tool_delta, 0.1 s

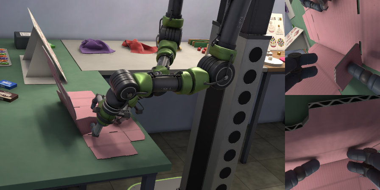R -53 641 1257, -62 63 -47, 49 -17 -86, 40, tips 0 -28 125, 12 29 128, -12 30 130. L -100 579 1140, -41 55 73, -5 79 -61, 45, tips 0 32 129, 12 -31 130, -12 -30 131. Base. Camera 650, 5 38 92, 99 -13 0

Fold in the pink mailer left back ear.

R506499508499500500504t500497504i500501502m500499500 L499486536494497482499t500499500i500500501m500499500 B500500500
